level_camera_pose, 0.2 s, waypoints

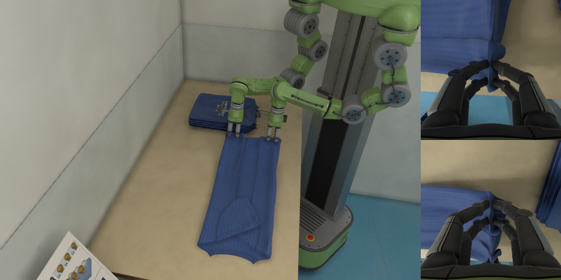R 120 1035 1389, -4 100 -3, 19 4 98, 0, tips 19 -8 146, 18 8 147, -18 9 147, -18 -8 147. L 297 1035 1357, -4 100 -3, 19 3 98, 2, tips 19 9 146, 18 -9 146, -18 -10 146, -18 10 145. Base. Camera 1130, 0 61 79, 100 -1 0
R530759597496600497519504598000t500500500i500500500m500500500r500500500 L574759589496600497519503598002t500500500i500500500m500500500r500500500 B500500500

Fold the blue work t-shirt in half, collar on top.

R530755597494600497519504598001t499525484i500461474m500460472r500537474 L574755589494600497519504598000t500475485i500537477m500535478r500467479
